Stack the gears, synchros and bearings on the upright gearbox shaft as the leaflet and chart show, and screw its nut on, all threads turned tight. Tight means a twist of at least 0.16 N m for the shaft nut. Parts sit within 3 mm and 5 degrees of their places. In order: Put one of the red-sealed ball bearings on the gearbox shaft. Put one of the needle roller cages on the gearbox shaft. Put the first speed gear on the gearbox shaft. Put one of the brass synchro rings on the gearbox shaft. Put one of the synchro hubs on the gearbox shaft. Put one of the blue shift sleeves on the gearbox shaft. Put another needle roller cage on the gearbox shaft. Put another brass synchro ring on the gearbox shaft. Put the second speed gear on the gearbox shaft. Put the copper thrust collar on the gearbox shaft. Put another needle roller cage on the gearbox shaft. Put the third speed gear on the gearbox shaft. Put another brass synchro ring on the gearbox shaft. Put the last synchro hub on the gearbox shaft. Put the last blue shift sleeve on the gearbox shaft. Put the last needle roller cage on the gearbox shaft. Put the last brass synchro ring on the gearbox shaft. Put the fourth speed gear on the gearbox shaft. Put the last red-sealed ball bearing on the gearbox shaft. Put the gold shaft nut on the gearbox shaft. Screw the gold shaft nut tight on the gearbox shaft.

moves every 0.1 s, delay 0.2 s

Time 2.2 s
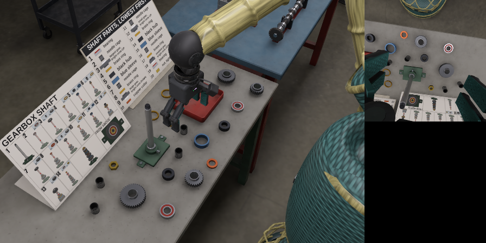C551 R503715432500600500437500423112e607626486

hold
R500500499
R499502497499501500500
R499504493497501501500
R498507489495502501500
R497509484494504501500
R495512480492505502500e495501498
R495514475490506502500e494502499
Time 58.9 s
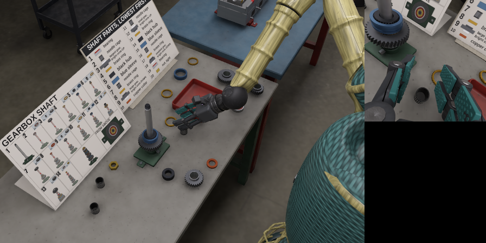C551 R501785486424564511514500599046e613676546

R500500500
hold
hold
R499507500
R499516500
R499523500
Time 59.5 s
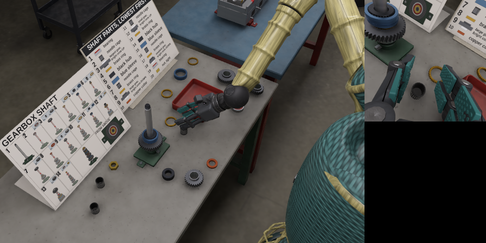C551 R502786487424564511515500599046e616677548

R500525500
R500521499
R500513499
R501506499
hold
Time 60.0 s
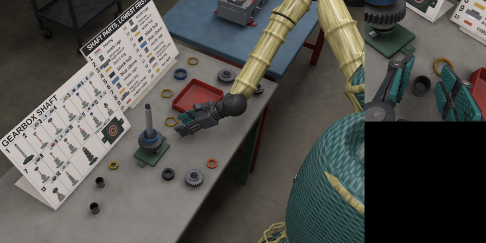C551 R502797488424564511515500599046e611687552

hold
hold
R500500500500500500468
hold
hold
hold
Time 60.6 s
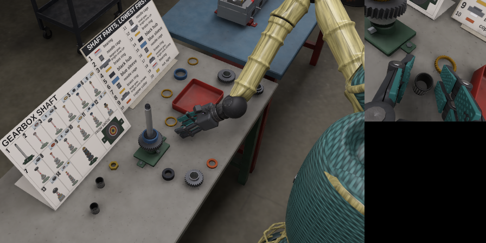C551 R502798487424564511515500599044e610689552

hold
hold
R500495499
R500487499
R499473499
R498458499e514460483
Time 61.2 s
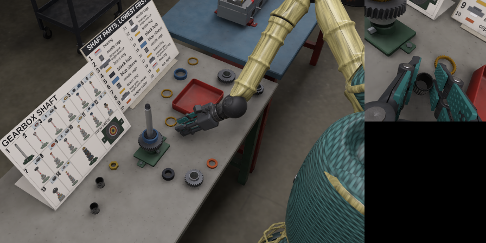C551 R502798487424564511515500599027e611688552

R496449497
R494446495
R493446494
R493446494
R492446494
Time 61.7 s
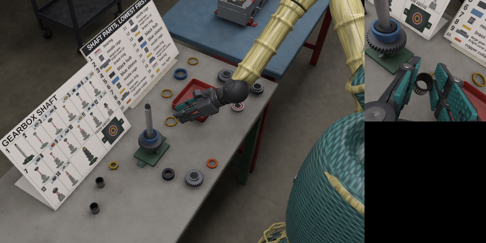C551 R500775486424564511515500599027e619668543

R491446493e517454461
R489447492
R488447490
R485450488
R482457486
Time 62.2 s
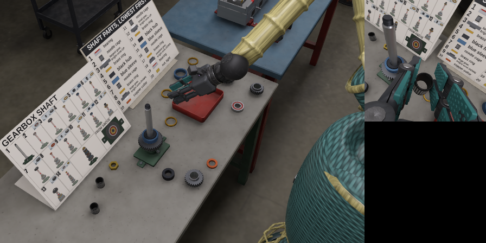C551 R496746483424564511515500599027e629643524

R478470484
R475487481
R471501479
R468510477
R471512478
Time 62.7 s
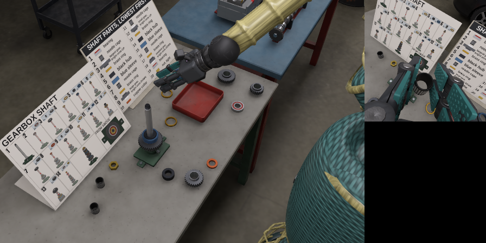C551 R485727474425565511515500599027e626630505

R480509485
R491505493
R498502498
hold
hold
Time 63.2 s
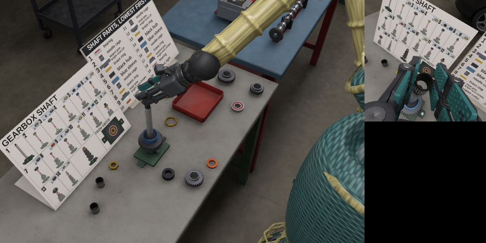C551 R473731465425565512515500599027e611632500

hold
R500507500
R500515500
R500522500
R500528500
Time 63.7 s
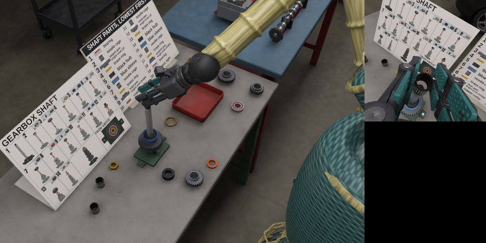C551 R472734465424564511515500599027e610633501

R501538500
R500548500e473529523
R499552500
R499550500
R499542500
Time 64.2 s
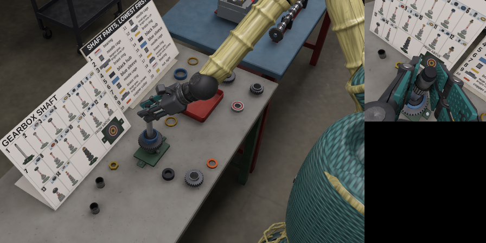C551 R473751465424564511515500599027e599643510

R500531500
R500519500
R500511500
R500505500
hold
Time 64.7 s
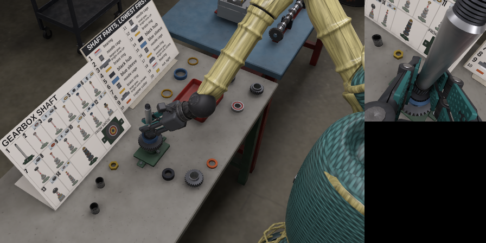C551 R473772465424564511515500599027e588658519

hold
R500500500500500500520
hold
hold
hold
R501499499
